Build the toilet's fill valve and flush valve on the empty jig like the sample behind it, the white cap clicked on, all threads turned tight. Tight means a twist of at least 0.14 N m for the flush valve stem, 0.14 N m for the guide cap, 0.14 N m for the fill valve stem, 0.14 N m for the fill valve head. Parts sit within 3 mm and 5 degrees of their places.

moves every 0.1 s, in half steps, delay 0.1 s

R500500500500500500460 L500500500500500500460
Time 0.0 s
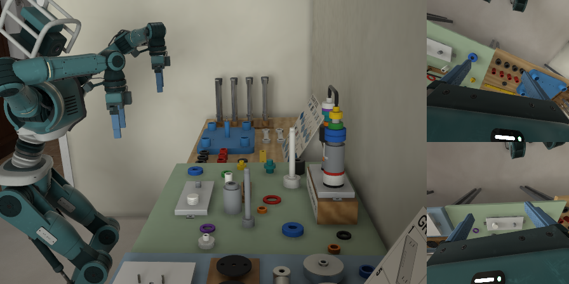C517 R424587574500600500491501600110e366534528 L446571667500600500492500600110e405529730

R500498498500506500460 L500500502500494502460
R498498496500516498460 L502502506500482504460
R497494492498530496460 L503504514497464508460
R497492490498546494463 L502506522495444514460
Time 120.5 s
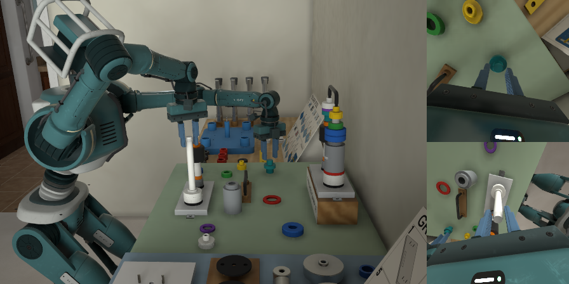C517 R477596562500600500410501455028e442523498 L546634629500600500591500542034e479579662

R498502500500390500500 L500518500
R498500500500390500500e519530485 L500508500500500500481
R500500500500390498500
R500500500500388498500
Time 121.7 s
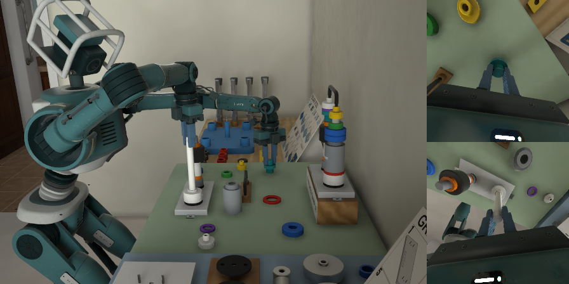C517 R477596562500600500554500416019e451537491 L546638629500600500591500542023e478581662

hold
R500500498500502500500
R500500498500534500500
R500500500500578502500
R500500500500604502500
R500500498500610502500e481466513
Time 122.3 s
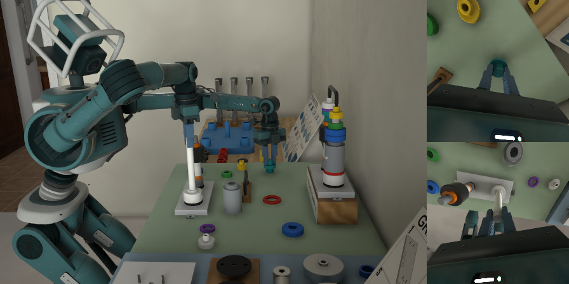C517 R477596562501600500521500402019e450535492 L546638629500600500591500542023e478581662

R500500498500612502500
R500500498502612502500
R502500498502612502500
R502498498502610502500e477466518
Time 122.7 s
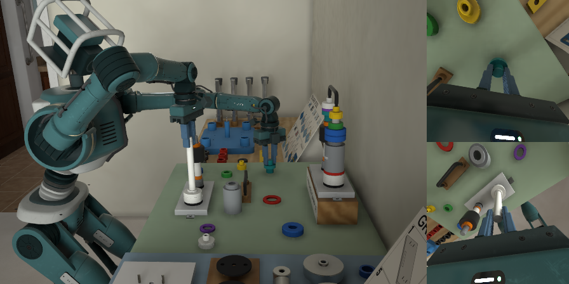C517 R477597562501600500443500418019e446529495 L546638629500600500591500542023e478581662

R502498498502604502500
R502498498502596502500
R500498498502586500500
R500498500502578500500
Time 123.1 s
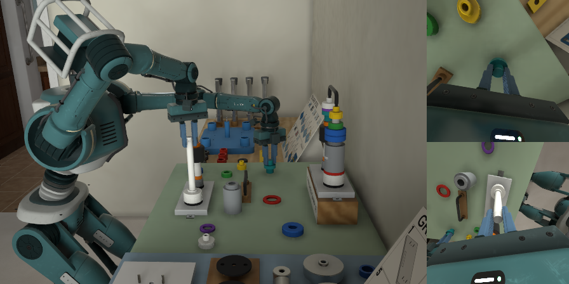C517 R477597562500600500403500476020e442522499 L546638629500600500591500542023e479581662

R502498500502572500500
R502498502500564500500
R502498502500544500500
R502498502500522500500
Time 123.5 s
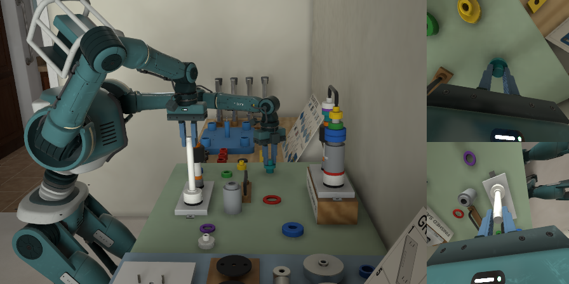C517 R477597562500600500403500524020e438518502 L546638629500600500591500542023e479581662

hold
hold
hold
R502498500500500500517
hold
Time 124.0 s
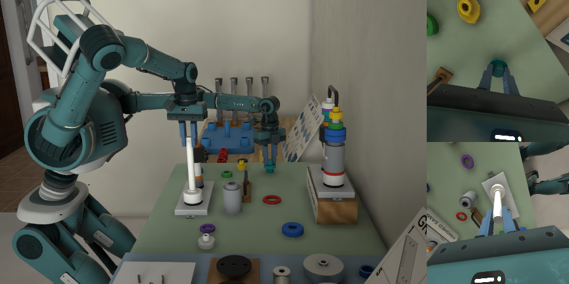C517 R477597562500600500404500529019e438517503 L546638629500600500591500542023e479581662

hold
hold
R498494500500500500538 L500496500
R498478500 L500484500
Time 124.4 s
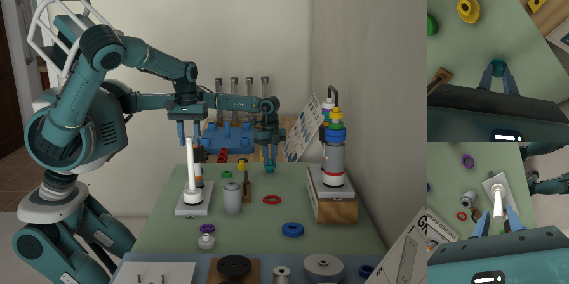C517 R478596562500600500404500529040e438517503 L546638629500600500591500542023e479581662

R500458500 L496470498500504500500
R500444500 L481460487500514500500
R500444500500496502500 L462454475500524500500
R502464496496480504500 L439438459500528500500
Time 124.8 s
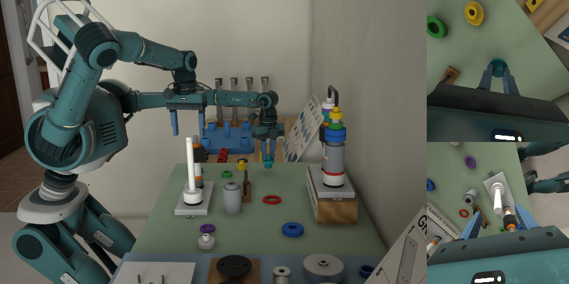C517 R477587562500600500404500528074e435516502 L544631627500600500594500535023e478579664

R509486491491462507500 L424428450500528500500
R526498478485440509500 L416422444500528500500
R545502467479424508500 L414422443500526502500
R563506461478414504500e539524517 L412420441500526502500
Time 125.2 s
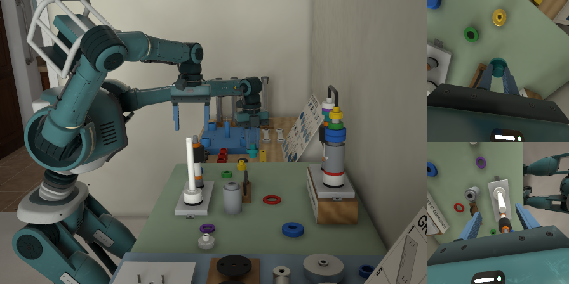C517 R481584559496600492400496495074e438518503 L527616616501600500599499515023e476573671

R577510458480412499500e533526509 L412420441500526502500e494448498
R583516458484412495500e530528496 L410422443500528502500e490428493
R589522463489410491500e527532486 L410422441500530502500e485412489
R590526471493408487500e522534476 L408426441498530502500e483416481
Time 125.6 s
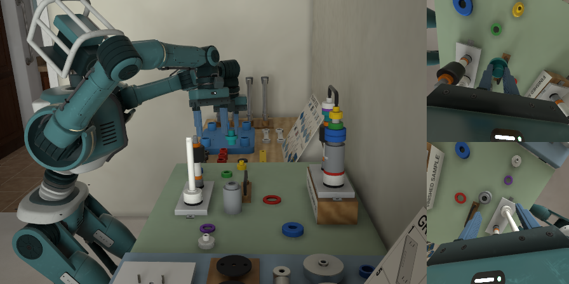C517 R498586551506598479423491437074e446524505 L509599605501600501600499495023e474562671

R588530477495410486500 L408428441498530502500e482422475
R583534486499410484500 L410432443500532502500e480424470
R579538494503410482500 L420438450500528502500e480432468
R574544502507410482500 L441454463500520502500e486456475
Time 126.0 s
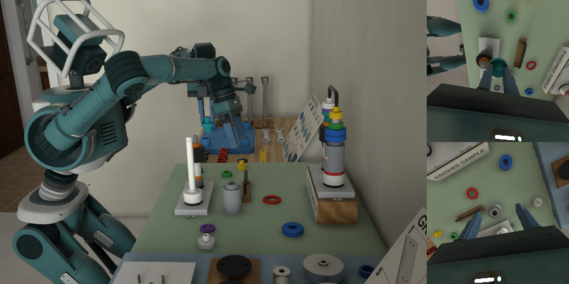C517 R516593547527596488478495403074e451532499 L489585593501600500596499473023e470545666

R567548511509412483500 L466472477500512502500
R561552519511412483500 L485488489
R552556524513414483500 L496496498498502500500
R546560530515416481500 L500500500
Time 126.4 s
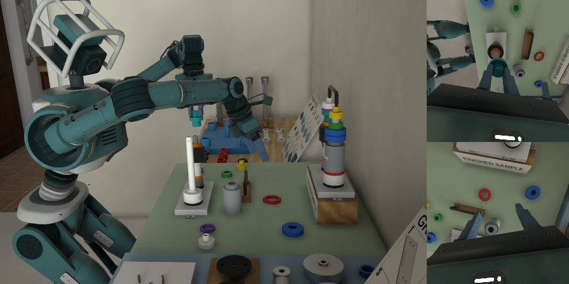C517 R528601549536592513533500406074e455545490 L483580589500600501594500466023e468539662

R537564537520418479500 L500500500500500500500
R529570540524420480500
R523576544528422480500
R517582547530426480500
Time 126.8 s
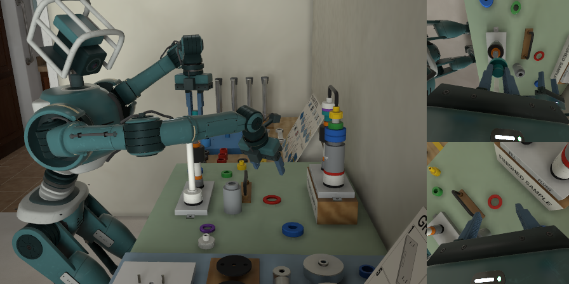C517 R537617558527582550586503448074e460566487 L482579589500600500594500466023e468539662

R511578543529436482500
R506560533523452488500
R502538520515470493500
R501516510506486496500 L500500500
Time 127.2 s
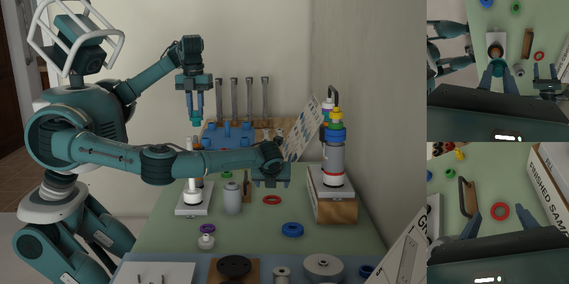C517 R539631566509568573599501488074e465587496 L483580589500600500594500466023e468539662

hold
hold
hold
hold
L493510508
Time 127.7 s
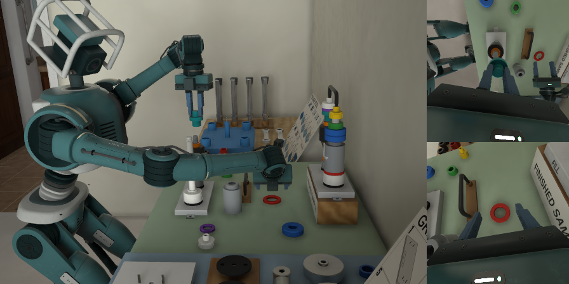C517 R539632567507567574600500491074e466589499 L483580589500600500594500466023e468539662

R500500500 L489522513
L491532511
L496536504
L498534502
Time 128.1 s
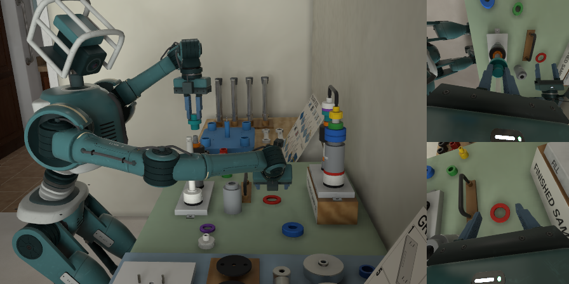C517 R539632567507567574600500491074e466589499 L481584591500600500594500466023e468541665

L500530500
L500526500
L500522500
L500512500
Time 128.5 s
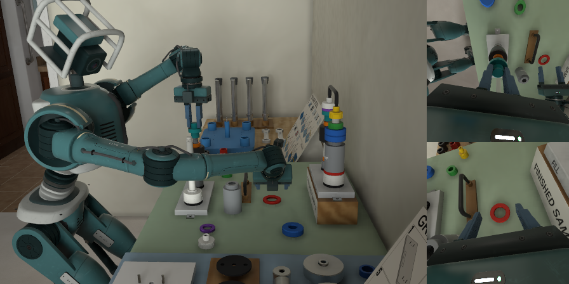C517 R539632567507567574600500491074e466589499 L481590591500600500594500466023e470543666

L500506500500508500500
L500508500500548500500
L500508500500592500500
L500508500500612500500
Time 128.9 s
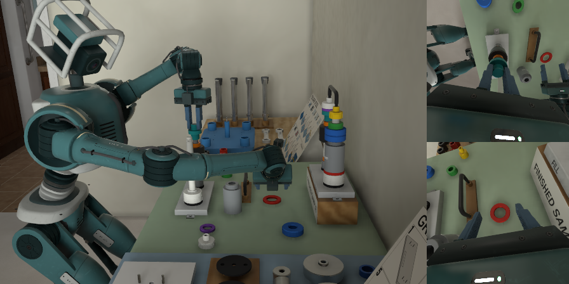C517 R539632567507567574600500491074e466589499 L481591591500600500588500453023e470545666

L500506500500616500500
L500506500500618500500
L500506500500620500500
L500504500500620500500
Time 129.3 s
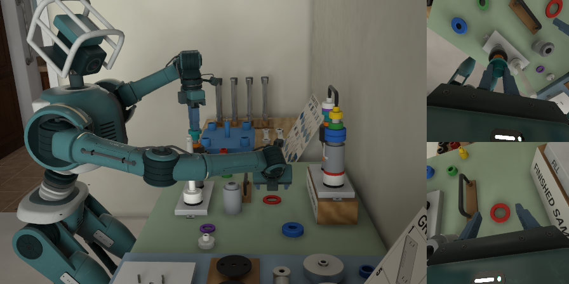C517 R539632567507567574600500491074e466589499 L481591591500600500525500403023e473550665

L500504500500618500500e502506502
L502504500500616500500e498496504
L502504500500618500500
L502504500500618500500e500500502
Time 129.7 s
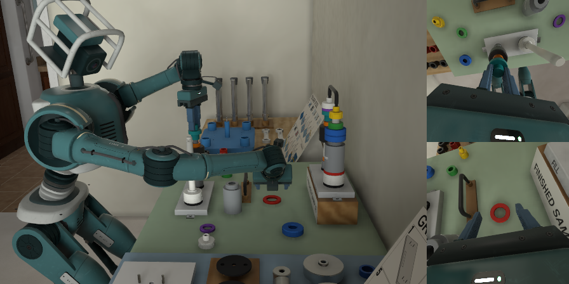C517 R539632567507567574600500491074e466589499 L481591591500600500443500418023e474552665

L500504500498618500500
L500504500498618500500e500504504
L502504500500620500500e498498502
L502504500500618500500
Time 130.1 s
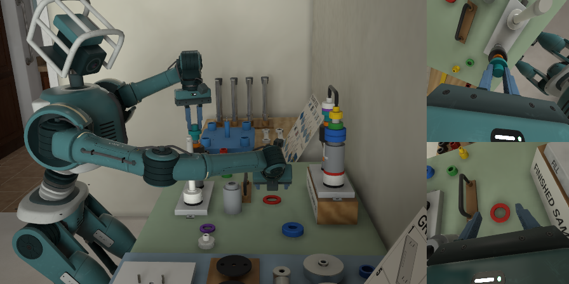C517 R539632567507567574600500491074e466589499 L481591591500600500401500490023e474553665

L500504500500618500500e500500502
L500504500500618500500e500498500
L500504498500618500500e500500500
L502504498500618500500e500500498
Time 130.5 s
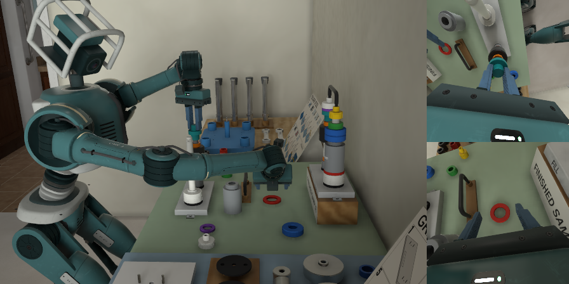C517 R539632567507567574600500491074e466589499 L481591591500600500427500568023e474553665

L500504500500618500500
L500504500500618500500e502506500
L500504500500618500500e498496502
L500504498500618500500
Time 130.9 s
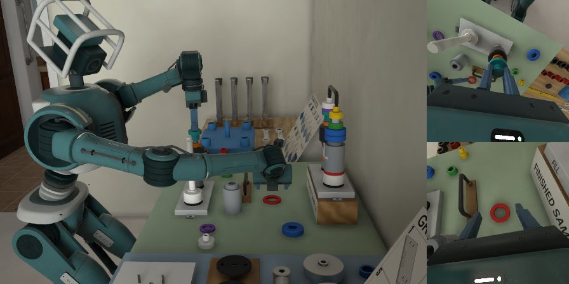C517 R539632567507567574600500491074e466589499 L481592591500600500504500600023e474554665

L500504498500618500500e500500500
L500504500500618500500e500500500
L500504500500610500500
L500504500500572500500
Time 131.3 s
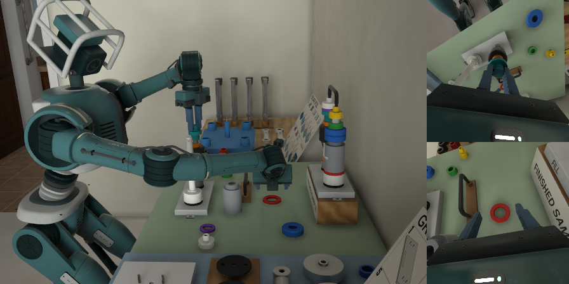C517 R539632567507567574600500491074e466589499 L481592591500600500578500563023e474553665

hold
hold
hold
L500500500
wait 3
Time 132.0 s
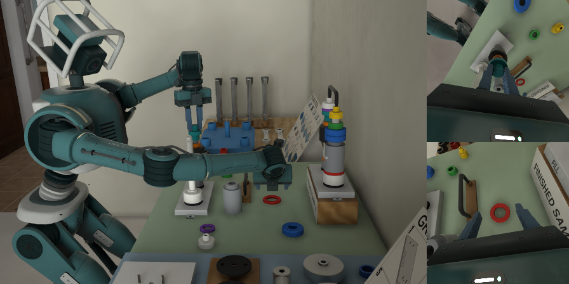C517 R539632567507567574600500491074e466589499 L481592591500600500593500536023e475555664

L500500500500500500510
hold
hold
hold
L500500500500482500500
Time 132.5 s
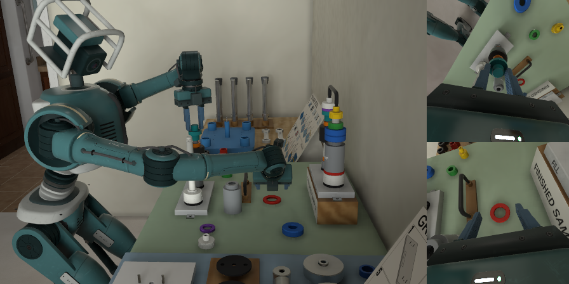C517 R539632567507567574600500491074e466589499 L481592591500600500593500536033e475555664

L500502500500438500500
L500502500500400500500
L500500500500386500500e490474505
L500498500500382500500
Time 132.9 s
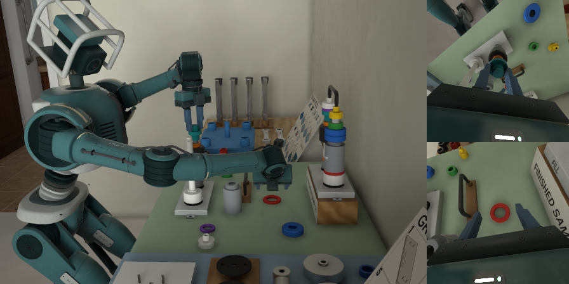C517 R539632567507567574600500491074e466589499 L481592591500600500572500569033e474554665

L500496500498382500500
L500498500498382500500e486470505
L500500500500382500500
L500500500500382500500
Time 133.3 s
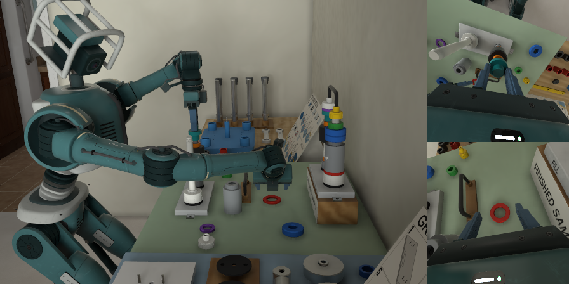C517 R539632567507567574600500491074e466589499 L481592591500600500505500600033e472548666

L500500500500382500500
L500500500500382502500e484470503
L500498500498382500500
L500498500500382500500
